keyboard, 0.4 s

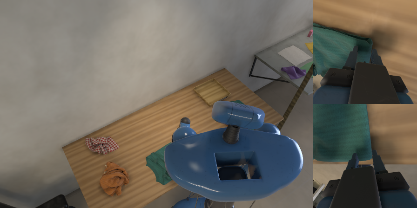R 256 1889 1003, -17 98 -11, 83 20 52, 41. L 132 1889 1184, -17 98 -10, 83 20 52, 39. Base. Camera 2741, -2 77 64, 100 3 0

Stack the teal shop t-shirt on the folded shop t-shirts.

R> f14 i1 l1 z3 L> d1 f14 w1 l1 z4
